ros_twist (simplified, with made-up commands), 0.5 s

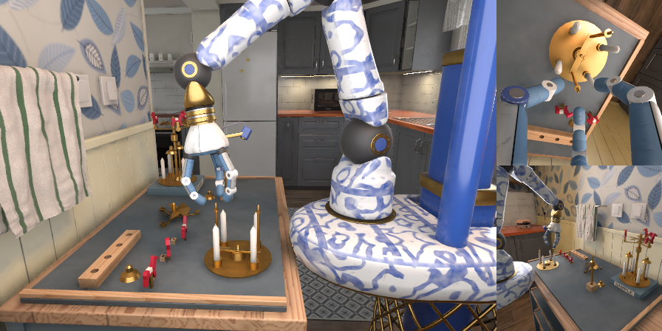R 394 79 979, -16 10 -98, 16 98 8, 45, tips 0 -30 147, 26 15 146, -27 15 147. Camera 321 668 1191, 1 -97 -25, -100 -1 -1

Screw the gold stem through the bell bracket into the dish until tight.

twist: {linear: {x: 0.006, y: -0.201, z: 0.095}, angular: {x: -0.07, y: -0.09, z: 0.00}}
gripper: {position: 0.046}
thumb: {thumb_x: 0.000, thumb_y: 0.000, thumb_z: 0.000}
index: {index_x: 0.000, index_y: 0.000, index_z: 0.000}
middle: {middle_x: 0.000, middle_y: 0.000, middle_z: 0.000}
